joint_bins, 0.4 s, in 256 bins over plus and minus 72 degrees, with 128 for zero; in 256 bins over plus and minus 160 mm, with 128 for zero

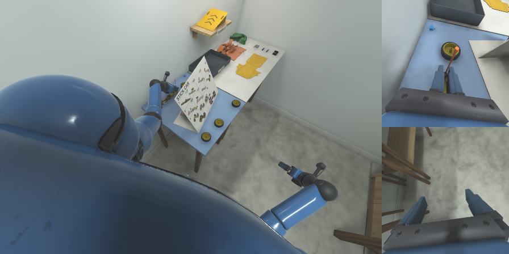R joints 29 0 106 23 -81 153, 511 -361 816, 54 13 -83, 2 -99 -14, 94. L joints 38 37 50 42 -56 119, 691 537 843, 76 -11 -65, -14 -99 0, 12. Torso joints 646. Base. Camera 88 35 1556, 43 26 -86, 52 -86 0

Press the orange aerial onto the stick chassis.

128 128 128 128 128 128 255 128 129 125 129 130 126 3 128 128 128 128
